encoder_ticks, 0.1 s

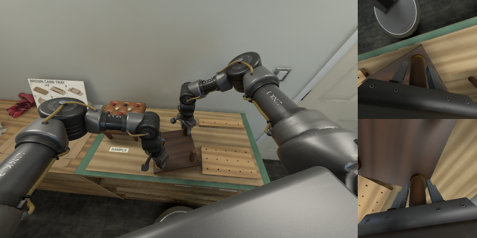R joints 92 16 -128 83 -53 6 -137, 560 -190 111, 0 0 -100, 91 42 0, 47. L joints 82 -1 -110 101 -72 -11 140, 401 7 111, 0 0 -100, 78 63 -1, 47. Torso joints 899. Base. Head -16 49. Camera 125 -22 743, 63 -18 -75, -27 -96 0
3099,2235,597,2998,1440,2116,494,47,2982,2038,799,3192,1232,1921,3642,47,899,0,0,2048,1867,2602

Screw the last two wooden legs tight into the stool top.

3120,2223,554,3007,1477,2134,293,29,2982,2040,802,3194,1229,1920,3870,29,898,0,0,2048,1868,2602
